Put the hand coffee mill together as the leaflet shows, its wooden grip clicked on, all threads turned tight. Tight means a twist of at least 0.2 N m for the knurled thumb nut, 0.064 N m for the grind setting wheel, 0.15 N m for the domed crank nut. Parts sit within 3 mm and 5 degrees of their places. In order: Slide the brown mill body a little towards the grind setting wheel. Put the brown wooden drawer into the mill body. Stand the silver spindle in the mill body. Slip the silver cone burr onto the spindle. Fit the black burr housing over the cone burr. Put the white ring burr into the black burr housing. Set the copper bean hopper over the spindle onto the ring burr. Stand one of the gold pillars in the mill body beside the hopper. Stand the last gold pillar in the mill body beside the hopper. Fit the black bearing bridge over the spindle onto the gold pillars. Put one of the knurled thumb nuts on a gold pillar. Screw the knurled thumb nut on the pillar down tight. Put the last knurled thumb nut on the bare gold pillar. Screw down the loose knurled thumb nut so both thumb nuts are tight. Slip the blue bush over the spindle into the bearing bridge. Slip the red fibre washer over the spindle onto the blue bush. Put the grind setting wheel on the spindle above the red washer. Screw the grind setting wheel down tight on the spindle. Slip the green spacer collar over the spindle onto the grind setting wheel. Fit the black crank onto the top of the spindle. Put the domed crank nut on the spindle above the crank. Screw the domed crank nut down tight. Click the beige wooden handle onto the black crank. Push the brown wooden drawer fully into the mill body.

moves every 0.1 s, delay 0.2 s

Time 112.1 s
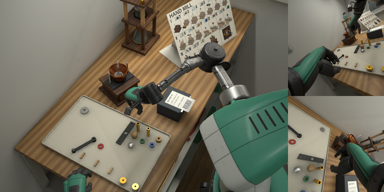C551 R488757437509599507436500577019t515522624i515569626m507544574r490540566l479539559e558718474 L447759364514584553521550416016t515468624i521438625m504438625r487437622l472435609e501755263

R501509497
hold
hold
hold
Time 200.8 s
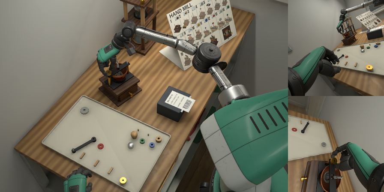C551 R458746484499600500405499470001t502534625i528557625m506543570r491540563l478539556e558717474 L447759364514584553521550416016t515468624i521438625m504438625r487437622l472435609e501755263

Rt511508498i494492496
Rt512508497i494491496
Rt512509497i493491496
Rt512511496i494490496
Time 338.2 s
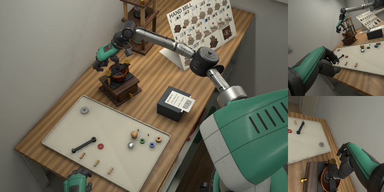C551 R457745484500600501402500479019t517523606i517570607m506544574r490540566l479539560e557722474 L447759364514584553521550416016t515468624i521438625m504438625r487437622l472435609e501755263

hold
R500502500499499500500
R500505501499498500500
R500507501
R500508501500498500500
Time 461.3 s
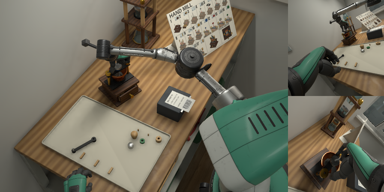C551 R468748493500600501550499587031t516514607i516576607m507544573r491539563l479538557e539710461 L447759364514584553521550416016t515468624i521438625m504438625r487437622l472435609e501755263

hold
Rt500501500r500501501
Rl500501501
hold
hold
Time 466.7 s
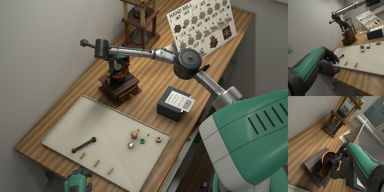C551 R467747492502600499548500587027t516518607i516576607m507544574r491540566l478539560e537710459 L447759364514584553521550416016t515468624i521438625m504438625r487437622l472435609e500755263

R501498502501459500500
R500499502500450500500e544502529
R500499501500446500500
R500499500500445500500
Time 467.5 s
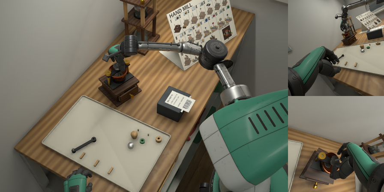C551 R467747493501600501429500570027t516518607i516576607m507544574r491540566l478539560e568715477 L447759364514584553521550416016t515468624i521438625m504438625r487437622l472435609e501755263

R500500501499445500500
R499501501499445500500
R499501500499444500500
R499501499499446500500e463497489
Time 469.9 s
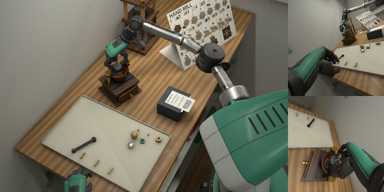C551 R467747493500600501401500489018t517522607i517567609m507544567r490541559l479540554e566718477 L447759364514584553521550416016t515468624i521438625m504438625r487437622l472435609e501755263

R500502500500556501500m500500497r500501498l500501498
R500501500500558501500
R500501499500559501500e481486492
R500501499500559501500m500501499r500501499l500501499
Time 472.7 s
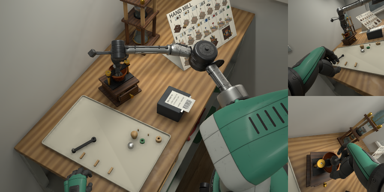C551 R467747493501600501462499593026t516518607i516576608m507543575r490541565l479539560e558711473 L447759364514584553521550416016t515468624i521438625m504438625r487437622l472435609e501755263

R499498501500443500500
R500500501500442500500e521510507
R499500501499443500500
R499500501499445500500
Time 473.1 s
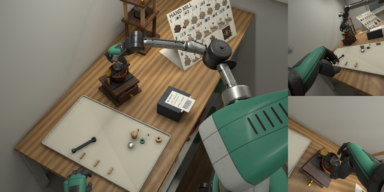C551 R467747493501600502411500545026t516518607i516576608m507543575r490541566l479539560e571716478 L447759364514584553521550416016t515468624i521438625m504438625r487437622l472435609e500755263

R499501500499445500500
R499501500499445500500
R499500499499450500500
R499500499500458500500
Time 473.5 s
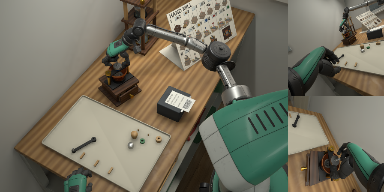C551 R467747493500600501405500470026t516518607i516576608m507543575r490541566l479539560e565718477 L447759364514584553521550416016t515468624i521438625m504438625r487437622l472435609e500755263

R500500498500471500500
hold
R501500500
R501500501501500500500
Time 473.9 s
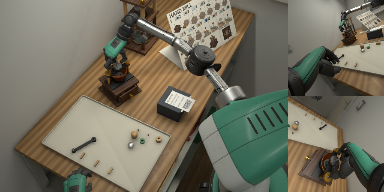C551 R466747493499600500426499433026t516518607i516576608m507543575r490541566l479539560e551717471 L447759364514584553521550416016t515468624i521438625m504438625r487437622l472435609e500755263

hold
hold
Rt501505499i501495500
hold
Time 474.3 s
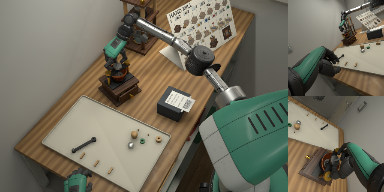C551 R466747493499600500426500433026t516518607i516575608m507543575r490541566l479539560e551717471 L447759364514584553521550416016t515468624i521438625m504438625r487437622l472435609e500755263

Ri501495500
Ri500495500
Rt500496500i500495500
Ri500495500
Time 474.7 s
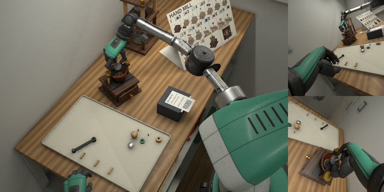C551 R466747493499600501426500433018t517522606i517568608m507543575r490541566l479539560e551717471 L447759364514584553521550416016t515468624i521438625m504438625r487437622l472435609e500755263

Ri501495500
Rt499500500i500499500
Rt500509498i501493496m500500498r500500498l500500499
Rt501519495i503484491m500500497r500500497l501500497
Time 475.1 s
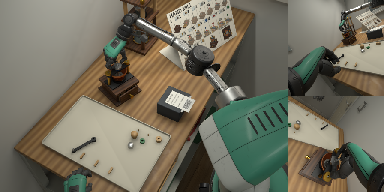C551 R466747493499600501426500433021t516519606i518565608m507543575r490541566l479539560e551717471 L447759364514584553521550416016t515468624i521438625m504438625r487437622l472435609e500755263

Rt503528490i505476484m500500497
R500502500t503528488i506473482m500500497r500500497l501501497
R500505500t504530486i507471480m500500497r500500497l501500497
R500508500m500500497
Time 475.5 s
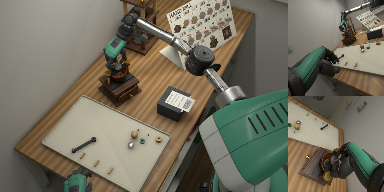C551 R466747493499600501426500433018t516522607i518567609m507543571r491540563l479539556e551717471 L447759364514584553521550416016t515468624i521438625m504438625r487437622l472435609e500755263

R500510500m500500497r499500497l500500498
R499511500i507470479m500500497l500500498
R499512500t505529486i507470480m500500497r500500497
Rm500500497r500501497l500501498
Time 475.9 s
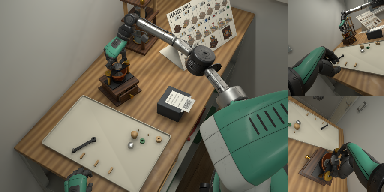C551 R467747493498600501426499433018t516523607i517568608m507544567r490540560l479539554e552718471 L447759364514584553521550416016t515468624i521438625m504438625r487437622l472435609e500755263

R499512500
R499513500m500501498
hold
Rr500501499l500501499
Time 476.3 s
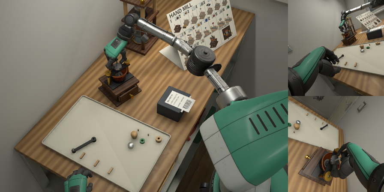C551 R467747493498600501426499433018t516523606i517568608m507544564r490541557l479540552e552718471 L447759364514584553521550416016t515468624i521438625m504438625r487437622l472435609e500755263

R499512501499504499500
R499512501499510499500
R499513501500515499500m500501499r499502499l500501500
R499513501500517499500
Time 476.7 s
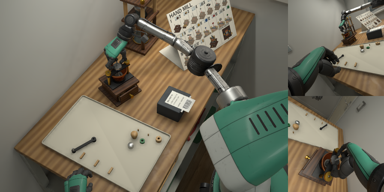C551 R467747493498600500422498438018t515523606i517568608m507545563r490542556l478541551e554718473 L447759364514583553521550416016t515468624i521438625m504438625r487437622l472435609e500755263

R498512501500518499500
R499512501500518499500
R501512502500518499500t504521492i506474484
R501512502499517500500
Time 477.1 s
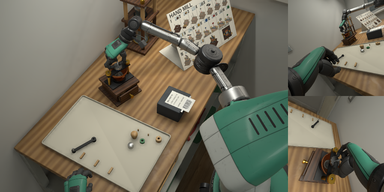C551 R466748492499600501409499458009t516531603i518563606m507546562r489543556l478542551e562720476 L447759363514583553521550416016t515468624i521438625m504438625r487437622l472435609e500755263

R500513503499517499500
R500514503499517499500
R501515502500518499500
R501515502500518499500
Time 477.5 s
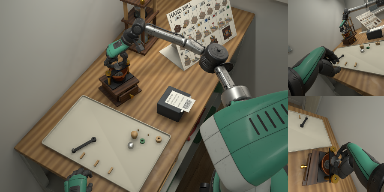C551 R466748492498600501402498480008t516532603i518564607m507546562r489543556l478542551e567720477 L447759363514583553521550416016t515468624i521438625m504438625r487437622l472435609e500755263

R501515502500518498500
R501515502499517498500
R501515502499513498500
R501515502500507498500
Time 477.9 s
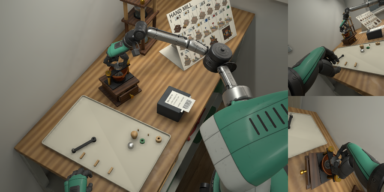C551 R466748493498600501400498504008t516532604i518564607m507546562r489543556l478542551e570720478 L447759364514583553521550416016t515468624i521438625m504438625r487437622l472435609e500755263

hold
hold
R499502502500500500500
hold
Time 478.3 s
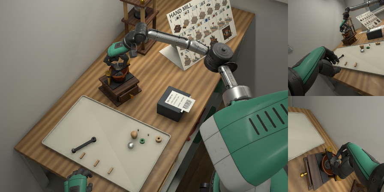C551 R466748493498600501401498510008t516532604i518564607m507546562r489543556l478542551e571720478 L447759364514583553521550416016t515468624i521438625m504438625r487437622l472435609e500755263

Rt503520489i506474481
R500503500
hold
R500500500
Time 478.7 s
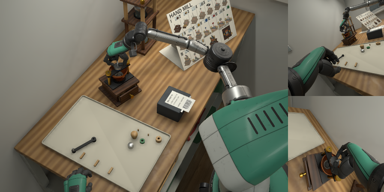C551 R466747493498600501400498510008t517532605i518563609m507546562r489543556l478542551e571720478 L447759364514584553521550416016t515468624i521438625m504438625r487437622l472435609e500755263

hold
hold
hold
hold
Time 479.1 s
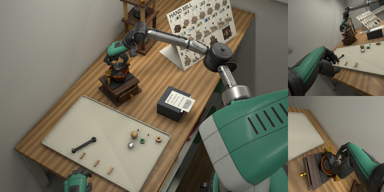C551 R466747493498600501400498510007t517532605i518563609m507546562r489543556l478542551e571720478 L447759364514584553521550416016t515468624i521438625m504438625r487437622l472435609e500755263

Rt501512495i503485491
Rt500500499i500499500
Rt500499500i500501500
Rt500498500i499502500
Rt500497501i499503500
Rt500496501i499503500
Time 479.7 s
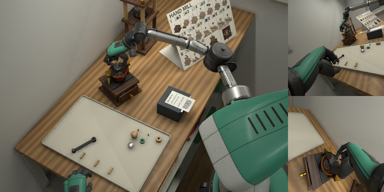C551 R466747493498600501401498510009t517531605i518564609m507546562r489543556l478542551e571720478 L447759364514584553521550416016t515468624i521438625m504438625r487437622l472435609e500755263

Rt499490500i499508499m500499504r500498504l500498503
Rt498485501i499510499m500499506r500499503l500499503
Rt498485501i499508499m500500506r500498507l500499503
Rt499489500m500500506r500500504l501498504
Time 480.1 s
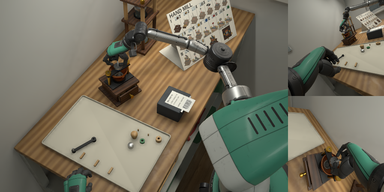C551 R466747493498600501400498510021t516522606i517572608m507545566r490542558l478541553e571720478 L447759364514584553521550416016t515468624i521438625m504438625r487437622l472435609e500755263

Rt500493499m500499505r500500504
Rt501501499m500499504r500500502l501499503
Rt501504499m500499503r500500502
Rt501504499l501500502
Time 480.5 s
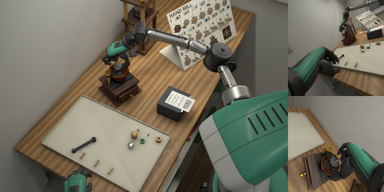C551 R466747493498600501400498510032t515513608i516576608m507544572r490542563l478539557e571720478 L447759364514584553521550416016t515468624i521438625m504438625r487437622l472435609e500755263

Rr500499501
Rt500501500r500499501l500500502
Rt500501500
R501504500
R503512499499500498500r500500501
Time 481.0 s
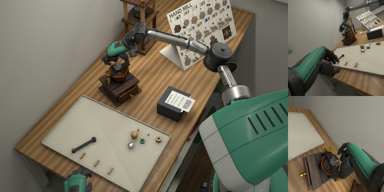C551 R466747493498600501401498510027t516518607i516576608m507543574r490540565l478539560e571720478 L447759364514584553521550416016t515468624i521438625m504438625r487437622l472435609e500755263

R504515499499500497500
R503510500
R503503500499500499500
hold
